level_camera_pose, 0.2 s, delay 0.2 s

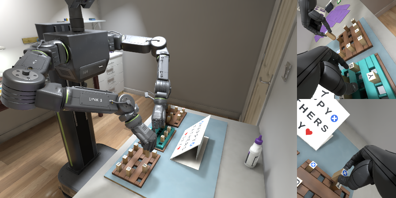R 2 473 506, -1 100 0, 90 0 -44, 4, tips 13 28 104, 14 51 105, 5 38 53, -9 35 47, -18 35 42. L 39 503 682, 1 100 0, 21 -1 98, 22, tips 13 -15 104, 13 -63 105, 6 -37 61, -9 -34 54, -19 -34 48. Base. Camera 588, 0 45 89, 100 -1 0
R501618377499600500590500456004t500500500i500500500m500500500r500500500l500500500 L510626421501600500521499598022t500500500i500500500m500500500r500500500l500500500 B500500500

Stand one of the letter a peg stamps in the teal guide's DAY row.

R506618387500600500589500455000t501510497i501490497 L513625435500600501477499597023r500500501l500500501
